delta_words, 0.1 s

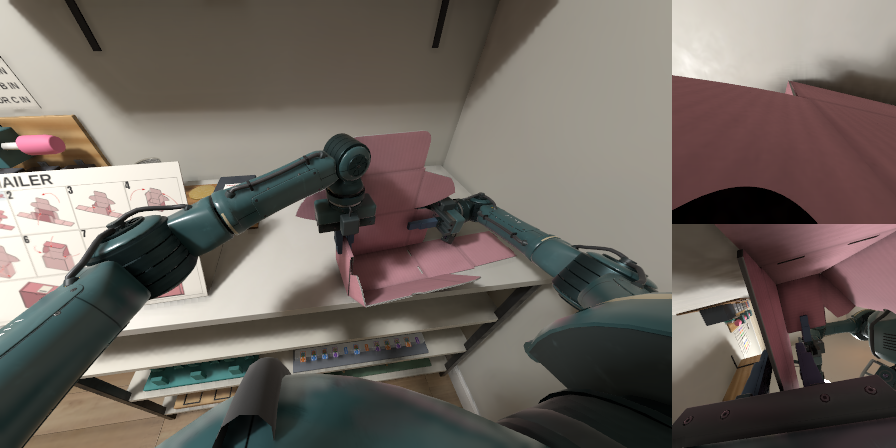R 185 371 438, -97 0 -24, 24 -1 -97, 33. L 17 365 339, 0 100 -1, 97 0 23, 9. Base. Head -15 41. Camera 1291, 0 66 75, 100 0 0

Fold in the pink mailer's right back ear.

R right 0 L left 17 near 4 tipaway 0 close 9 B500500500
